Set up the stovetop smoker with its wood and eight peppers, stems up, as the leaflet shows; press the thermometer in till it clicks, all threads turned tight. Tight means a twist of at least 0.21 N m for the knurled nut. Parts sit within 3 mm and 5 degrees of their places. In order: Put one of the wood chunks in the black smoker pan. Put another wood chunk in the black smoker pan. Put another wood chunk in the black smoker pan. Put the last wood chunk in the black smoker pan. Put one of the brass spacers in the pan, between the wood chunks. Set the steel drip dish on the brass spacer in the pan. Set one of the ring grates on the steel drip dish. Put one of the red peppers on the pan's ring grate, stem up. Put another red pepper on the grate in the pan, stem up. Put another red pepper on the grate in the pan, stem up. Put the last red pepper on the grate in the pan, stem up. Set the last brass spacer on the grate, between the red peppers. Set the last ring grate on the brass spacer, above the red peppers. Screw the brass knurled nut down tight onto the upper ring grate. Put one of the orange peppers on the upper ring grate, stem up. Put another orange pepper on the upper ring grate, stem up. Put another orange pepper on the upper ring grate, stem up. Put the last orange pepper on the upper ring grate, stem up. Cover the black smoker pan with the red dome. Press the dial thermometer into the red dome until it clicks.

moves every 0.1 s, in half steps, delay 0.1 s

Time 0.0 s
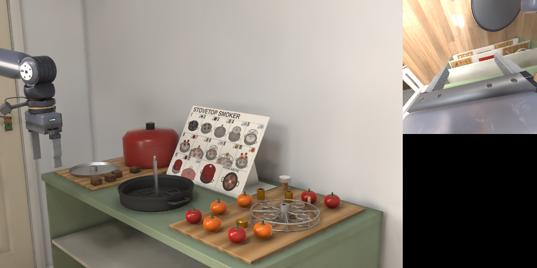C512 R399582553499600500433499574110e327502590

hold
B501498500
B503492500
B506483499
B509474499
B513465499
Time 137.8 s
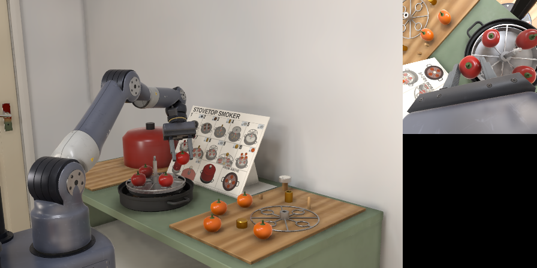C512 R477611658525577441407501462048e436541615

R461524509477458490500
R478534504488476495500
R490534499496490498500
R496528498
R500516498
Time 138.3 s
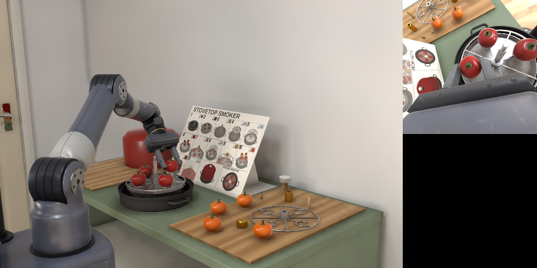C512 R472619659537570440415500448048e429544619

R500506498502500500500
hold
hold
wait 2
R500498496
R502498496
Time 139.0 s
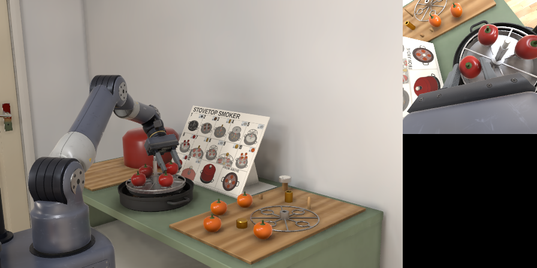C512 R472620659537571440415500447048e429544619

R502498496
hold
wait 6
R500504496
R500510496
R500514496
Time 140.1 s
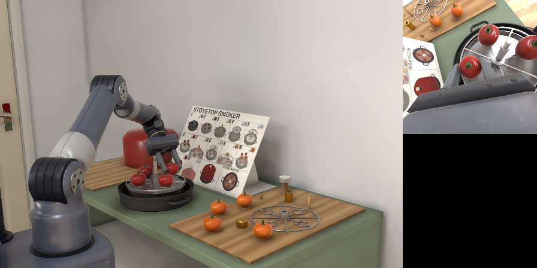C512 R473621658537571440415500448048e430545619

R498510498
R498504498
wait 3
R500498496
hold
hold
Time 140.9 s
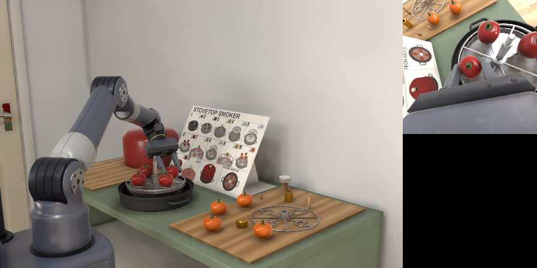C512 R473623658537571440415500448048e430545620

R500498498
hold
hold
R500498498
hold
hold
R500498498
hold
hold
R498498498
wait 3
R500498498500500500514
hold
hold
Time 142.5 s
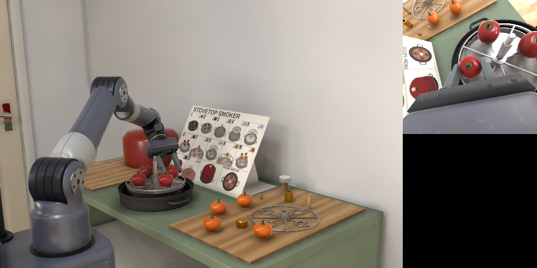C512 R473623659537571440415500448055e430546620

hold
hold
hold
R498484496
R500468496
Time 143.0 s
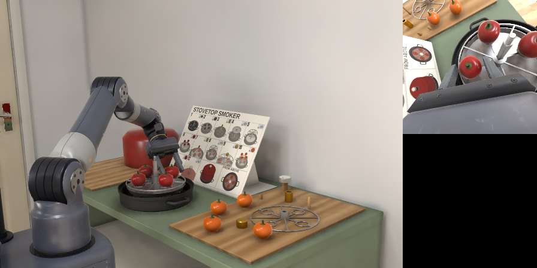C512 R473622659537571440415500448062e430545620

R507450495500498500500
R519440492502494502500
R550436482504486502500
R583442471508480505495
R604458465509474507500
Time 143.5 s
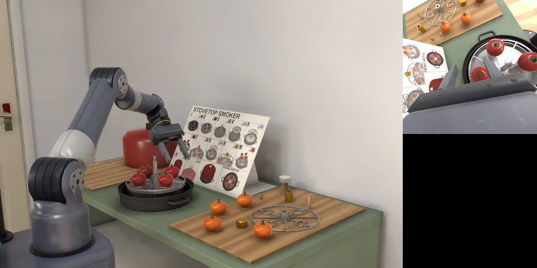C512 R486606655541574448422500438057e432535612

R614470464509470507500
R618482463507468507500
R618490463507470507496
R620496461507470509500
R618498463507468509500
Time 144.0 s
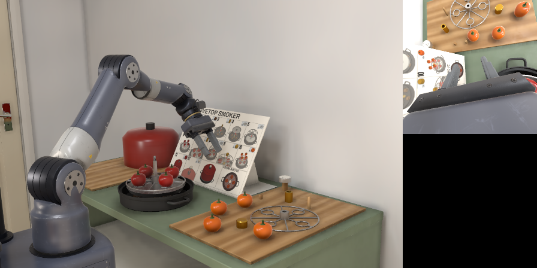C512 R518603645547581466442499418053e444528600

R618498463507468509500
R616500462507468511495
R614504462507470511500
R614510464505470509500
R605518467505472509500
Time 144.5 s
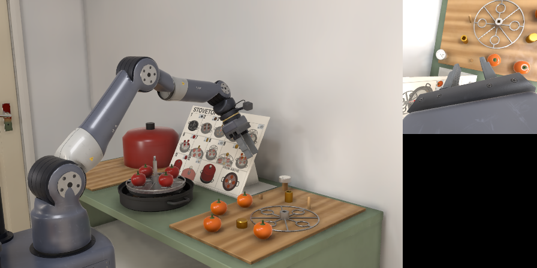C512 R546604637546587482465500406048e459531591

R599530469503474508500
R585544472503476508500
R570558476501480506500
R552568483502486504500
R529572491502492502500
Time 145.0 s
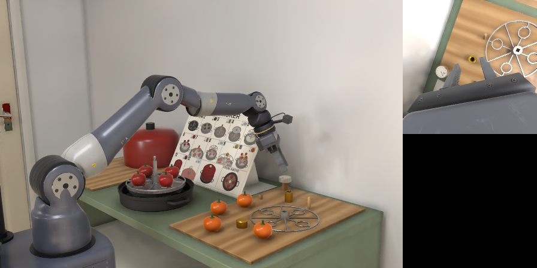C512 R568620630542591494485500401048e474546588

R512556495
R502538496
R498516500
hold
hold
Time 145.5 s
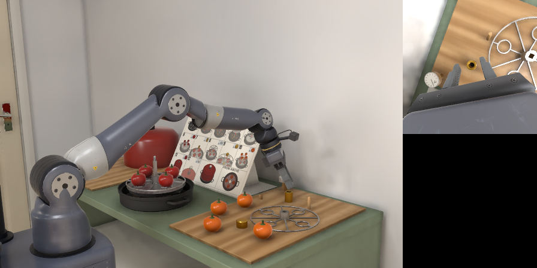C512 R569627630542591494486500401048e476550589

hold
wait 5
R496510498
R496524498
R496534498
R498536498
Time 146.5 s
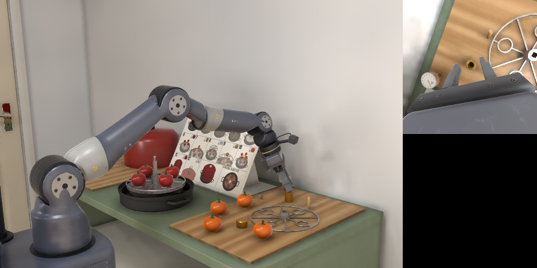C512 R568632630542591494486500401048e477551589

R498530498
R500522498
hold
R498502500
R498498500500500500471
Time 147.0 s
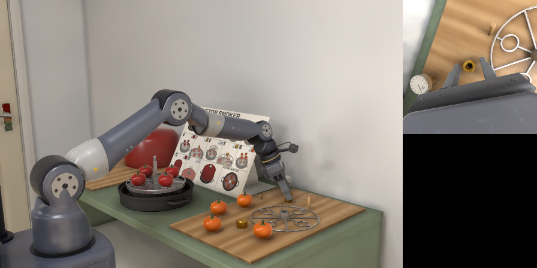C512 R568637630542591494486500401048e478553590

hold
hold
hold
hold
hold
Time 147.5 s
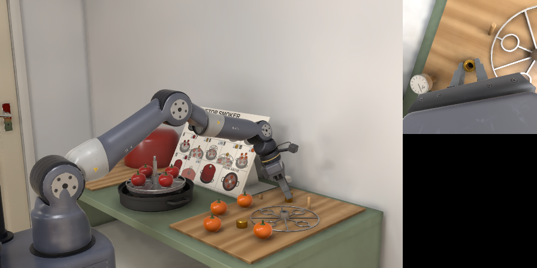C512 R568637630542591494486500401025e478554590

hold
R498498498500500500493
hold
hold
R498498498500500500504
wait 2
R500484500
R496468500
R480446502
R459434506
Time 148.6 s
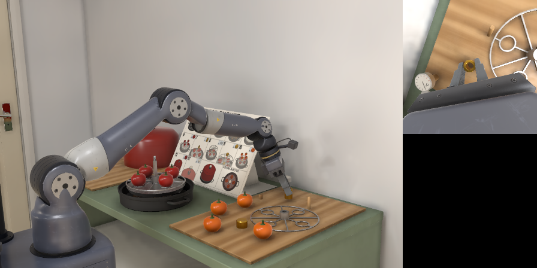C512 R566629630542591494486500401026e476549589

R426432513
R400442519
R384448520
R382456519
R382458521
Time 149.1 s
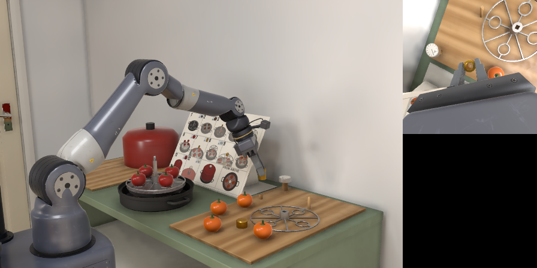C512 R538614635542590494486500401026e458528587

R384460522
R382458521
R378458521
R378458521
R382458521
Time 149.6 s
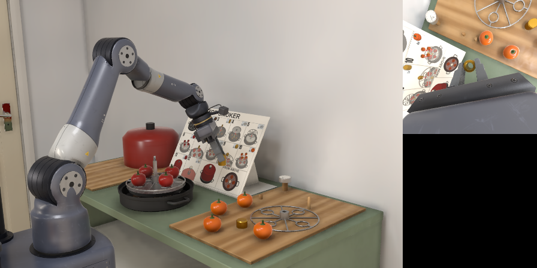C512 R506604641542590494486500401026e438514584

R380456521
R380456521
R382458521502500502500
R382460521
R388468520
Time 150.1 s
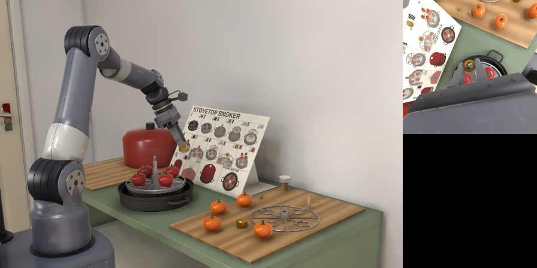C512 R474593647542590494486500401026e422507578

R398478519
R423500513
R453522508
R478532504
R494528501
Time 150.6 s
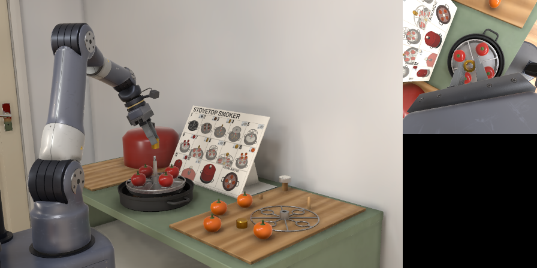C512 R459595650542591494486500401026e417507579

R500516500
R500504498
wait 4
R502498498
R502500496
R502500496
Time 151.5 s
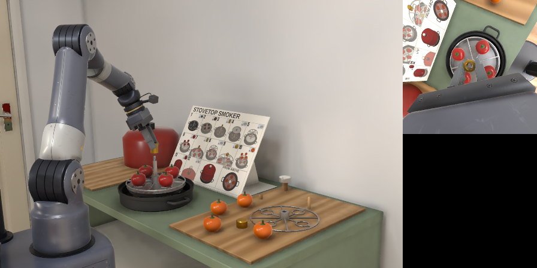C512 R459597650542591494486500401026e417507580

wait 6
R500498498
hold
R500500498
R498504500
R498508500
R498510498
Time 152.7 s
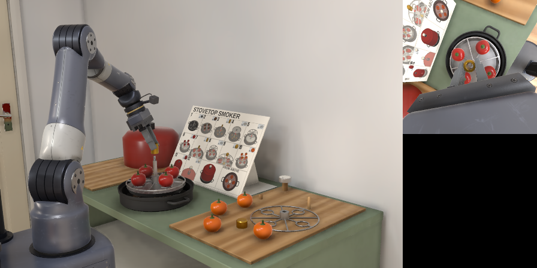C512 R459599650542591494486500401026e417508580

R500510498
R500510498
R500510498
R500510498
R500510498
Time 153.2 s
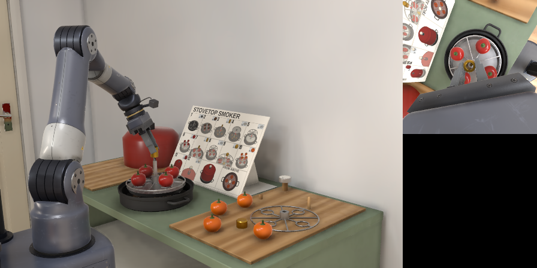C512 R459602650542591494486500401026e417508582

R500510498
R500508496
R500508496
R500510498
R502510498
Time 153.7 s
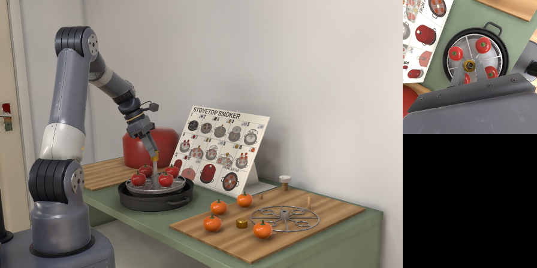C512 R459605650542591494486500401026e417509583

R500508498
hold
hold
hold
R502516498
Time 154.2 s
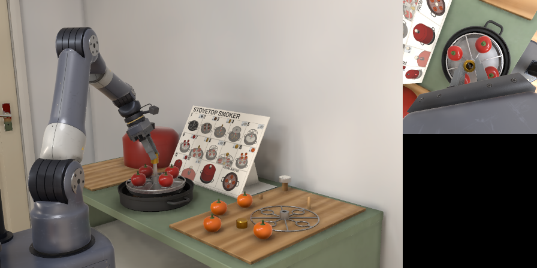C512 R459607650542591494486500401026e418509584

R502534498
R500544498
R500542498
R500532498
R500520498
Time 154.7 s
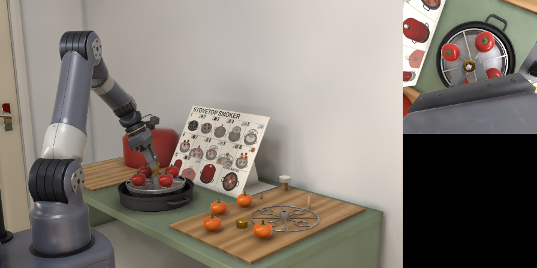C512 R459617650542591494486500401026e419512589

hold
R500502498500500500513
hold
hold
hold
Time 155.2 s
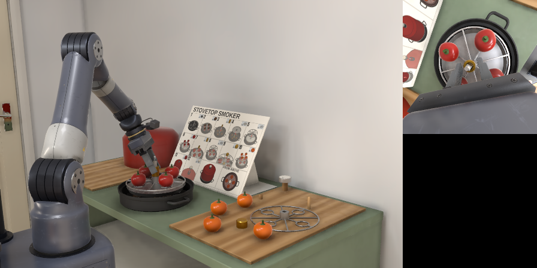C512 R459618650542591494486500401039e419512589

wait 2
R500484496
R500466496
R500446498
R502430496
R513420489
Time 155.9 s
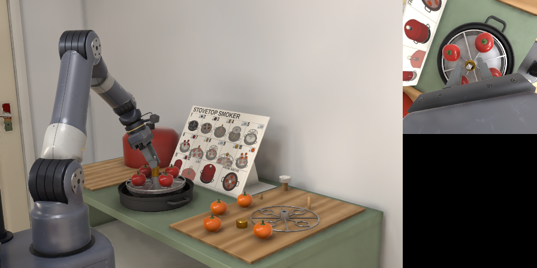C512 R459609650542591494486500401039e418509584

R532424479500500500504
R562440463500500502500
R589456446
R606470437500500502500
R606482437
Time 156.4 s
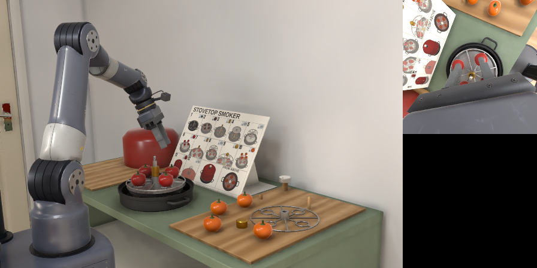C512 R474593641540591494486500401043e421505573

R610492436500500502500
R610496434500500502504
R610498434
R610498434500500502500
R610500434
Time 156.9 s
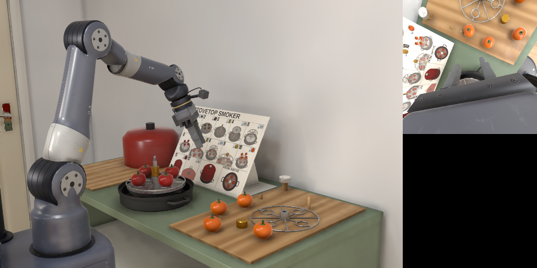C512 R504592624538592494486500401047e431506569

R610500436
R606500437502500500500
R604504437502500502504
R602512439500500502500
R600520441
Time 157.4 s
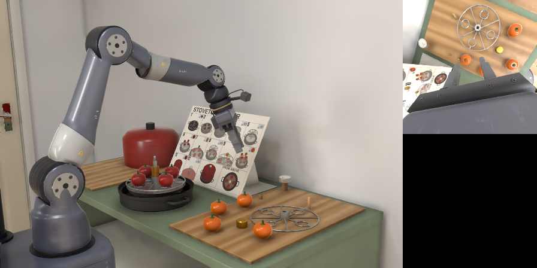C512 R536593606535593495486500401051e447511567

R591532444500500500500
R583544449500500502500
R570560458
R553574469
R534582481
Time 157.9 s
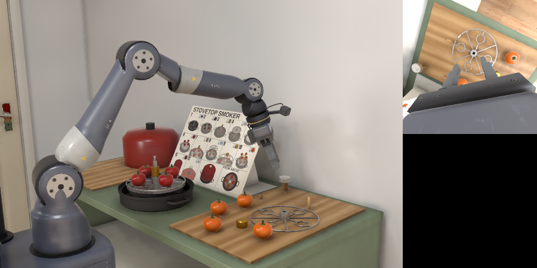C512 R556607594534594495486500401051e464522567

R521586488
R507582495
R500578498
R498558500
R498538500
